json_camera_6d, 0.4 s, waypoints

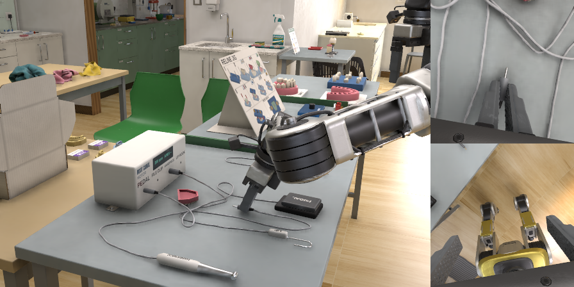R 469 -164 1105, -1 95 32, 83 -17 53, 110. L 71 141 1059, -36 83 43, 37 -29 88, 9. Camera 494, 1 -95 -32
{"right": {"position": [0.469, -0.164, 1.105], "rotation": [-0.553, -0.273, 0.787, 0.833, -0.167, 0.527], "gripper": 0.110}, "left": {"position": [0.071, 0.141, 1.059], "rotation": [-0.855, -0.477, 0.203, 0.372, -0.292, 0.881], "gripper": 0.009}}

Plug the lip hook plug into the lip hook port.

{"right": {"position": [0.469, -0.164, 1.105], "rotation": [-0.553, -0.273, 0.787, 0.833, -0.167, 0.527], "gripper": 0.110}, "left": {"position": [0.053, 0.083, 1.076], "rotation": [-0.855, -0.478, 0.203, 0.372, -0.292, 0.881], "gripper": 0.000}}
